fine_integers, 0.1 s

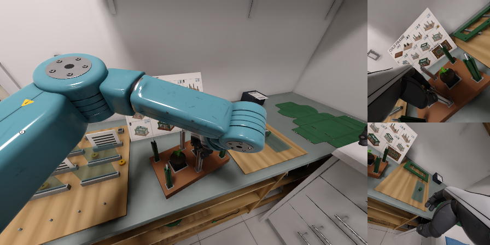R 425 -427 1052, 0 0 -100, 100 6 0, 46, tips 15 16 124, 24 77 125, 6 77 125. L 466 -18 948, 3 3 -100, -80 -59 -4, 3, tips 17 -33 124, 16 -58 126, 6 -45 62. Base. Head 6 37. Camera 199 9 1271, 79 8 -61, 10 -99 0
42507,-42732,105153,21468,22899,18,4599,1504,1642,12430,2375,7735,12538,647,7747,12534,46575,-1847,94761,-27724,13993,-171,318,1656,-3347,12421,1640,-5831,12552,642,-4500,6234,0,0,0,1006,6502

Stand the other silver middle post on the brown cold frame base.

42512,-42746,105128,21472,22900,17,4598,1517,1629,12430,2368,7674,12533,645,7775,12532,46575,-1847,94161,-27725,13996,-177,0,1859,-4948,11912,1874,-4229,11944,641,-4501,6221,-7,1,0,1028,6504
